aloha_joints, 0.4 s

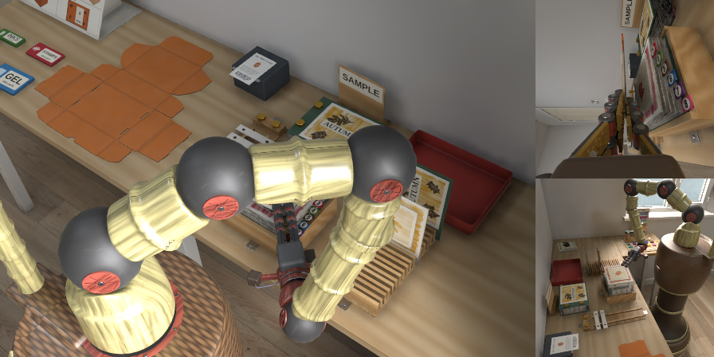R joints 44 58 27 118 93 87 -118, 442 -14 927, 71 70 -8, 0 -11 -99, 1. Torso joints 319. Base. Camera -253 -620 2075, 49 45 -75, 61 -79 -8
[0.773, 1.012, 0.471, 2.056, 1.622, 1.511, -2.054, 0.01, 0.319, 0.000, 0.000, 0.000]

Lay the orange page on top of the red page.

[0.771, 1.024, 0.473, 2.044, 1.623, 1.513, -2.054, 0.00, 0.319, 0.000, 0.000, 0.000]
